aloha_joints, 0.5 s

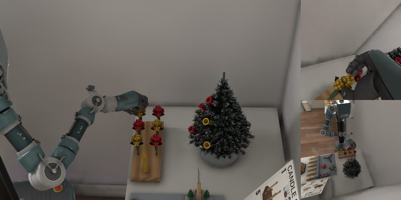R joints 31 38 -58 113 -5 -53 58, 560 -30 139, 44 12 -89, 85 25 45, 31, tips 15 24 124, 23 70 125, 6 69 125, -10 40 66, -21 39 60. Torso joints 700. Camera 466 -1380 1530, 7 70 -71, 98 -17 -6
[0.536, 0.660, -1.007, 1.973, -0.083, -0.922, 1.013, 0.32, 0.015, 0.024, 0.124, 0.023, 0.070, 0.125, 0.006, 0.069, 0.125, -0.010, 0.040, 0.066, -0.021, 0.039, 0.060, 0.700]

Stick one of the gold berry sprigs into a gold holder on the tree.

[0.533, 0.661, -1.007, 1.972, -0.087, -0.919, 1.014, 0.22, 0.015, 0.032, 0.122, 0.023, 0.067, 0.124, 0.006, 0.065, 0.123, -0.010, 0.040, 0.062, -0.022, 0.039, 0.057, 0.700]
